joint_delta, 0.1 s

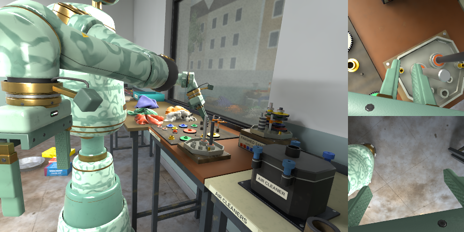R joints 70 14 97 117 67 123 6, 141 -580 166, 0 0 -100, 0 -100 0, 110. L joints 65 22 -80 95 66 -88 -99, 527 39 132, 47 -15 -87, -31 -95 0, 19. Torso joints 442. Base. Camera 322 -858 338, 5 98 -21, 100 -4 6

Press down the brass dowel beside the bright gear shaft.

L461490483457437564475500 B500500500
